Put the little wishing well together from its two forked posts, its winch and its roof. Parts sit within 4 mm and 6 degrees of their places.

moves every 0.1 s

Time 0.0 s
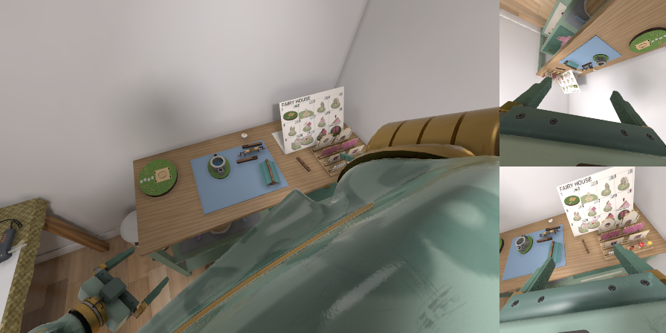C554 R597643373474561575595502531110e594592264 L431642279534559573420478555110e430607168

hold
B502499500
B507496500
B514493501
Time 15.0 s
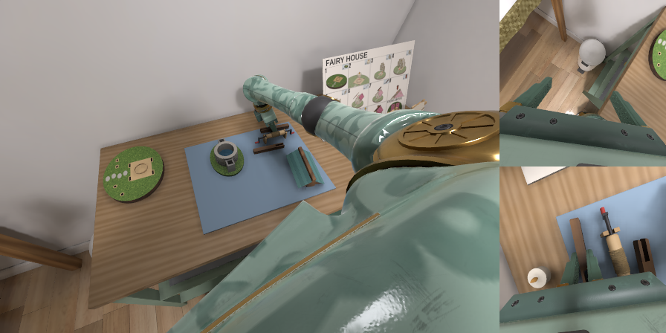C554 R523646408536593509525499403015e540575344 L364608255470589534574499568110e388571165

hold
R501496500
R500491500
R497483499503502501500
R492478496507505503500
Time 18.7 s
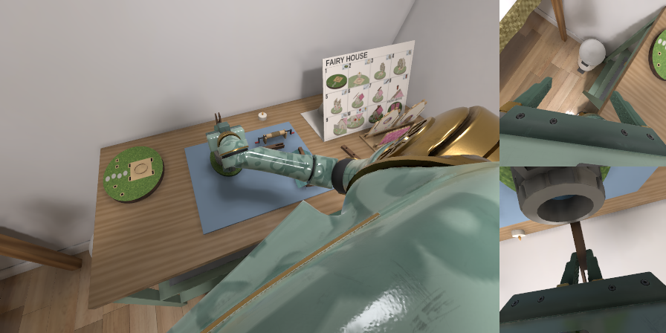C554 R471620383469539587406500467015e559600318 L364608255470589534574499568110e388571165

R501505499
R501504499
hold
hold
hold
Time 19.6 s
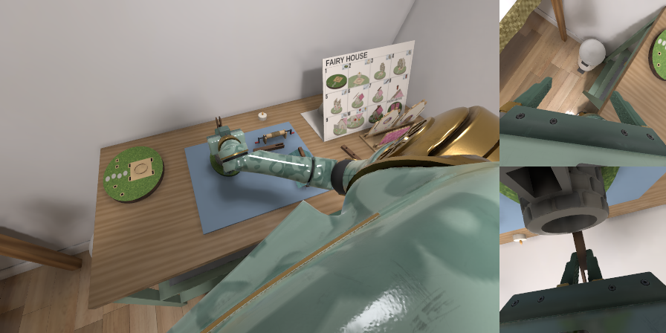C554 R471624383469539587406500467015e559601318 L364608255470589534574499568110e388571165

R501507499
R500505500500500500529
hold
hold
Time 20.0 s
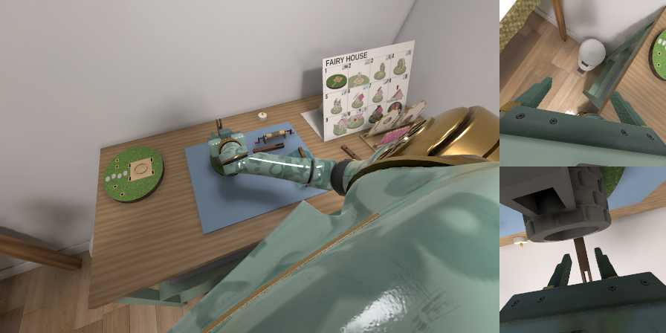C554 R471626383469539587406500467044e559601318 L364608255470589534574499568110e388571165

hold
hold
hold
hold
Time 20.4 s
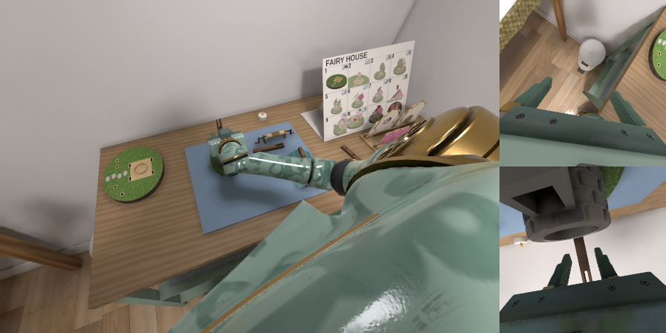C554 R471626383469539587406500467044e559601318 L364608255470589534574499568110e388571165

R502498497
R503496493
R505493488
R506490484
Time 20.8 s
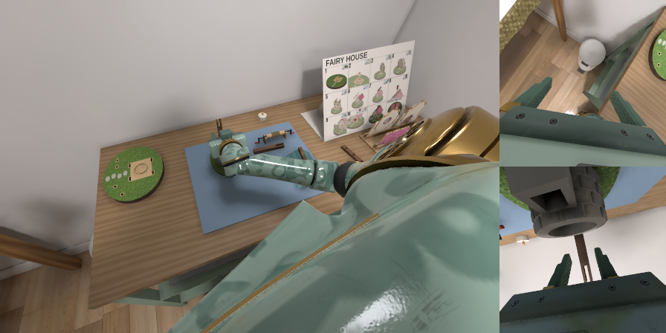C554 R473624379469539587406500467044e560601316 L364608255470589534574499567110e388571165

R506487483
R505486486
R504487490
R502491494e503499501
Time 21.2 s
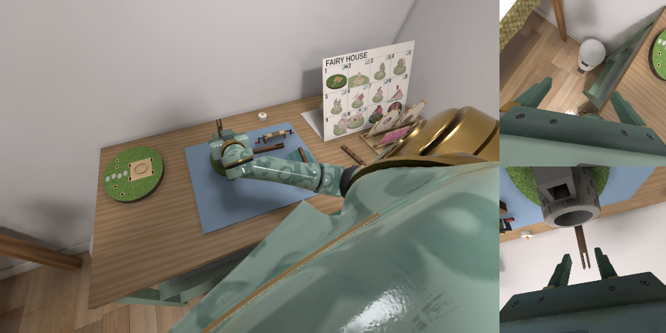C554 R475619374469539587406500467044e563602314 L364608255470589534574499567110e388571165

R501495498
hold
hold
hold
R500500499 B497498500
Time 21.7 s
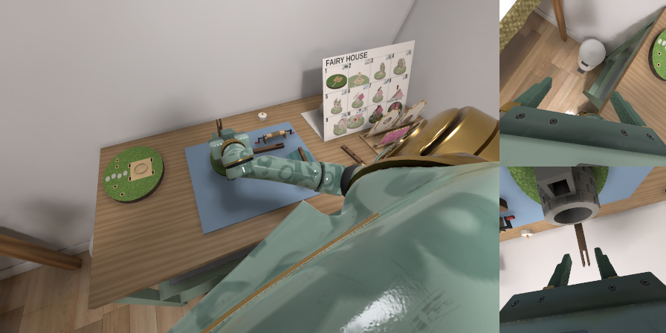C554 R475618374469539587406500467044e563602315 L364608255470589534574499567110e388571165

B488493499
B476487499
L504497499 B466481498
B461478498
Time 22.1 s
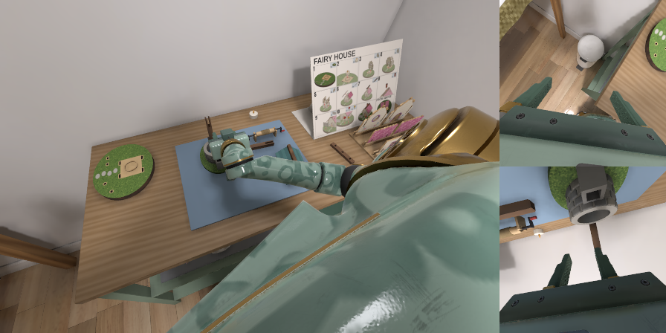C554 R475618374469539587406500467044e560602315 L364608255470589534574499567110e386571166

B461479498
B468483498
B480489499
hold
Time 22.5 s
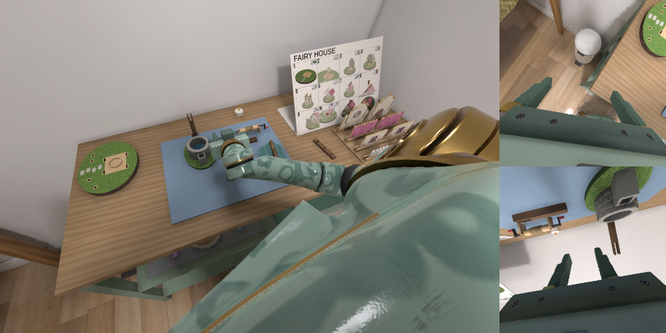C554 R474618374469539587406500467044e562602315 L364607255469589534574499568110e387571166

hold
hold
hold
hold
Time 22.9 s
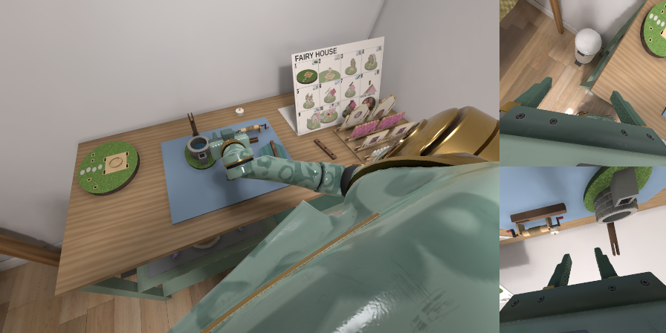C554 R475618374469539587406500467044e563602315 L364608255470589534574499567110e388571165

hold
hold
hold
hold
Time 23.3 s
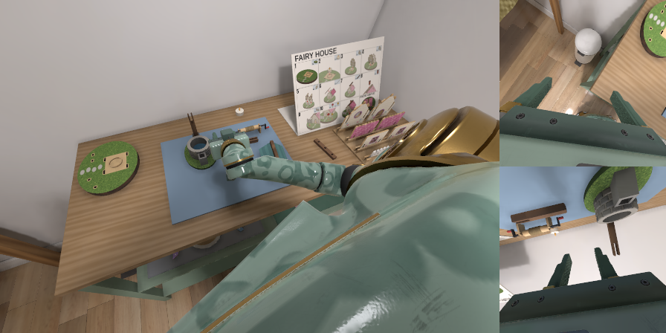C554 R475618374469539587406500467044e563602314 L364608255470589534574499567110e388571165

R502501501497501503497
R504503503492502507500
R507505506485503512500
R511506509479504517497e512493503
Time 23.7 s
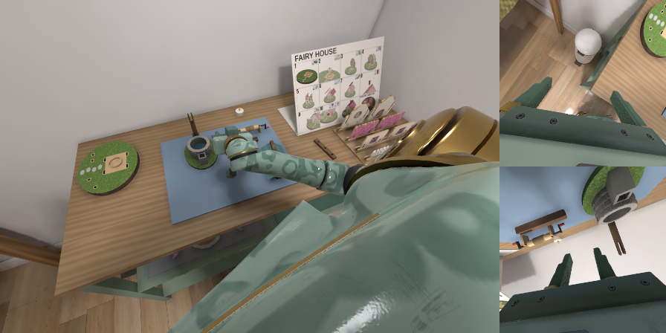C554 R476619375468546583405487470041e565601314 L364608255470589534574499567110e388571165

R513508511474507520500e514492505
R514509511472509520500e512492506
R514509511471510519500e509492506
R515508511470512518496e508491507
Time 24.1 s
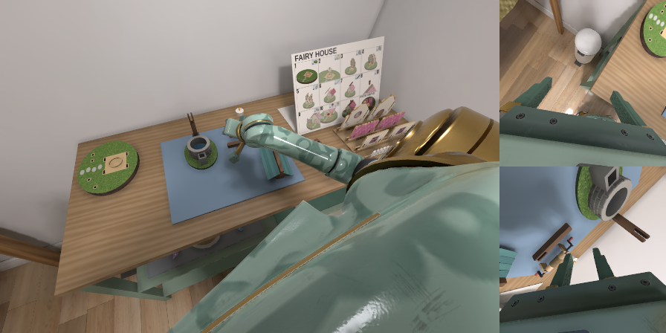C554 R483623380460567562414450498034e570598316 L364608255470589534574499567110e388571165

R515508510469514516500
R515508511469515515500
R514508510468515513500
R515507510468516510496
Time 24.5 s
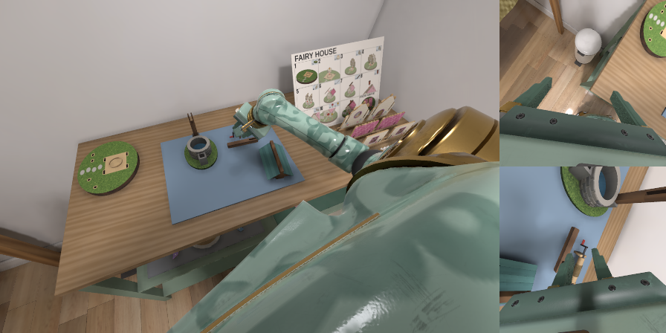C554 R489627385455581537430442542030e571595320 L364608255470589534574499567110e388571165

R515507509468518508500
R516507510468519506500
R516507509468519504500
R516506509468519502500
